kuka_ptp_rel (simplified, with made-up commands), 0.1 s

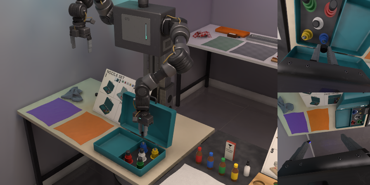R joints 147 -2 -144 95 -30 52 -172, 520 -85 551, 0 0 -100, 0 100 0, 110. L joints 85 35 -123 93 -54 -6 -39, 501 305 133, 0 0 -100, -10 -99 0, 22. Torso joints 918. Base. Camera 1792 1223 1230, -71 -52 -47, -58 81 -2

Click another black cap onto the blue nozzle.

L: PTP_REL {A1 -0.46, A2 -0.15, A3 -0.03, A4 -0.52, A5 0.32, A6 -0.08, A7 -0.30}
L: GRIP(0.4)
